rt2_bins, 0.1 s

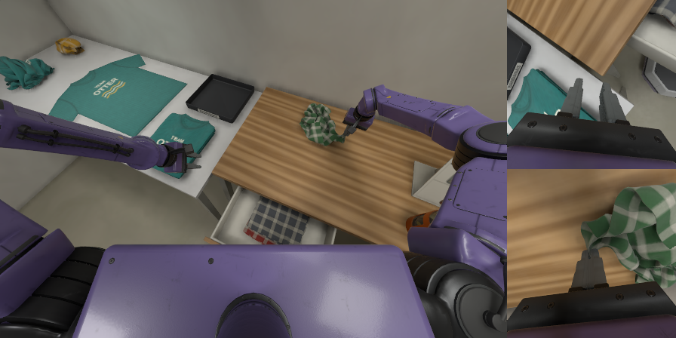R 624 -427 921, 16 -8 -98, 46 89 0, 2. L 438 216 971, 37 -38 -85, -92 -1 -39, 30. Base. Head 0 62. Camera 114 0 1521, 47 0 -88, 0 -100 0

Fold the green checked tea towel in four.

0 119 126 130 128 128 128 253 128 128 128 128 128 128 174 128 128 128 128 128
